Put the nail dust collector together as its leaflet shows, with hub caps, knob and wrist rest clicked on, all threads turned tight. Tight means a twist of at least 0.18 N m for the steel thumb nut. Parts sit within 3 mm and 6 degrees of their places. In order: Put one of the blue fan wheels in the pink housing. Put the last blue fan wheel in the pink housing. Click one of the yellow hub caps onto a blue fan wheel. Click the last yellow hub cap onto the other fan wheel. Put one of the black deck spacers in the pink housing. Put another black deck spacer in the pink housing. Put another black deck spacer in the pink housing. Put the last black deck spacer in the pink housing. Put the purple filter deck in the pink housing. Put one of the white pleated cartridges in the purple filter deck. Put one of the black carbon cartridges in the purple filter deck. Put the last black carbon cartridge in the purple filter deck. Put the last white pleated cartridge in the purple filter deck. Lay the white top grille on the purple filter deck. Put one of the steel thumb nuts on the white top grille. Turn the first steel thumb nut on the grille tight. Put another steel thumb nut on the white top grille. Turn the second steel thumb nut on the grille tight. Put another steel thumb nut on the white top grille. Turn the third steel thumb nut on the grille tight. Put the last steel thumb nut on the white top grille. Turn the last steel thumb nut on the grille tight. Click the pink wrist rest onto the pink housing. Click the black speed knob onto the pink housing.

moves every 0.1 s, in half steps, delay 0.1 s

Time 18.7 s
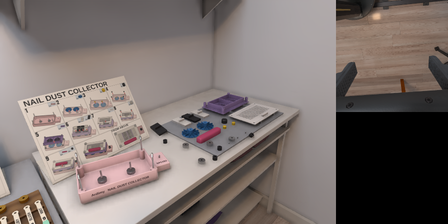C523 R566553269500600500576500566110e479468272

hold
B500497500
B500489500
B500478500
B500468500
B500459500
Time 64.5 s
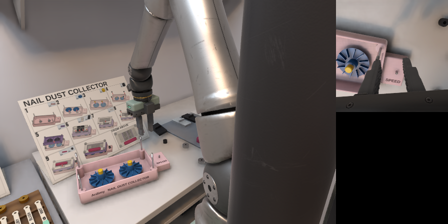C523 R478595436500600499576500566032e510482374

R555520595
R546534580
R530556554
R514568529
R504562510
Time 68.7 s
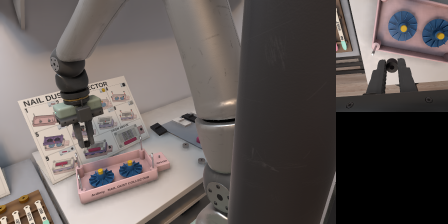C523 R435579381500600500576500565017e501471344

R477560467
R490564487
R497550497
R500526500
R500508500
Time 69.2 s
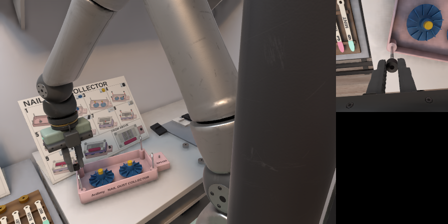C523 R431593377500600500576500565017e494475349

hold
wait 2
R501504501
R500510503
R499512501
R500512500
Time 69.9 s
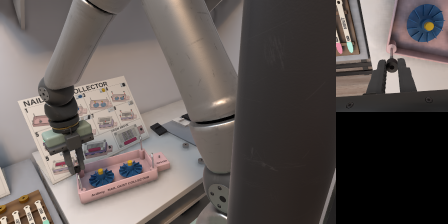C523 R431594377500600500576500566017e493475349

R500512500
R500512500
R500512500
R500510500
R500506500
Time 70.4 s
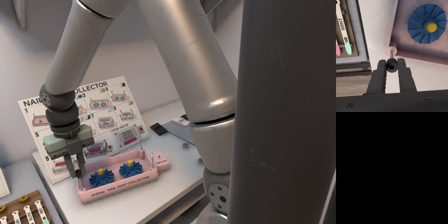C523 R431598377500600500576500566017e491476351

hold
hold
R500520500e491508517
R500540500
R500546500
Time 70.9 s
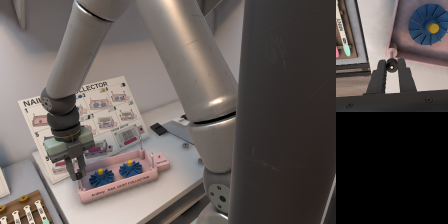C523 R431602377500600500576500565017e489478353

R500540500
R500534500
R500528500500500500511
R500514500
hold
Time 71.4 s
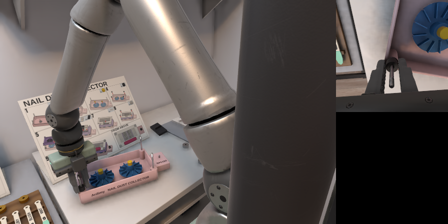C523 R431611377500600500576500565028e484481356

hold
R500500500
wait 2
R500478500
R500450500
R506420503
R517404509500502500504
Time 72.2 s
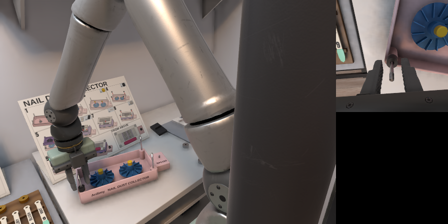C523 R432600377500600500576500565028e490477352

R553424524500512500500
R588460540499522499500
R605490549499526499500
R609508550500526500500
R611516552500526500500
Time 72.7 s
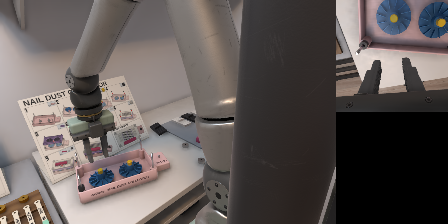C523 R452590386500600500585500552032e506470345

R611516552499528499500
R611514552500528497500
R611514552501526499500
R611514552501526499500
R612514550500526500500
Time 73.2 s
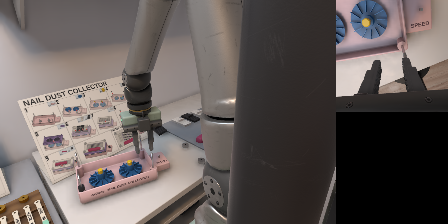C523 R486594401500600500597500526032e514469347

R609514550500526500500
R611516552501526499500
R611516552501526499500
R611516552500526500500
R608518552499528499500
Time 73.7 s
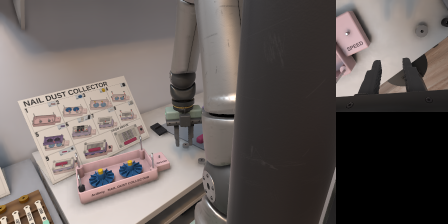C523 R514598414499600500600501503032e520471356

R602524549500528497500
R583540537501520499500
R559554527501512499500
R531554515501506499500
R511544506
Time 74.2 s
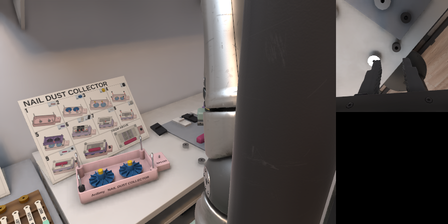C523 R537609424500600499599500485032e526478372

R503524500
R499508501
hold
hold
R499518499
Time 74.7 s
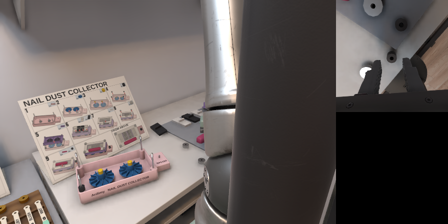C523 R537613424500600500599500484032e526480374

R499536499
R500540500
R500532500
R500518500
hold
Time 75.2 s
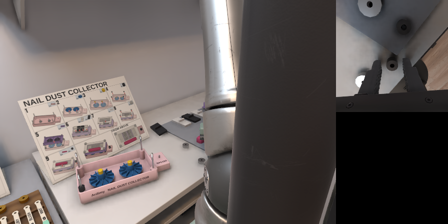C523 R537622424500600500599500484032e527484381

hold
R500500500499500501468
hold
R500500500500500500500
hold
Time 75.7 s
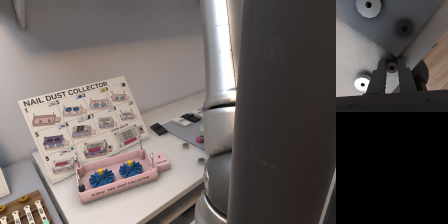C523 R537622424500600499599500484017e527484381

hold
hold
R497478500
R492456500
R466438499
